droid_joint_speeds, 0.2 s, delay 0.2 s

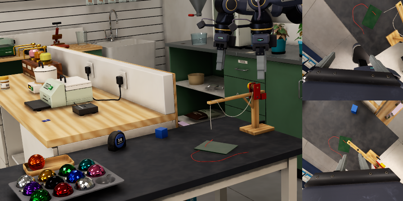R joints -30 57 8 37 -24 90 36, 591 59 286, 12 6 -99, -2 -100 -6, 35. L joints -4 10 2 88 -20 84 8, 429 272 303, 0 0 -100, 0 -100 0, 110. Torso joints 514. Camera 342 1729 575, 29 -93 -23, -96 -28 -7

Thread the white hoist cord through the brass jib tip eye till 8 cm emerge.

[0.00, 0.00, 0.00, 0.00, 0.00, 0.00, 0.00, 0.68, 0.00, 0.00, 0.00, 0.00, 0.00, 0.00, 0.00, 0.00, 0.000]
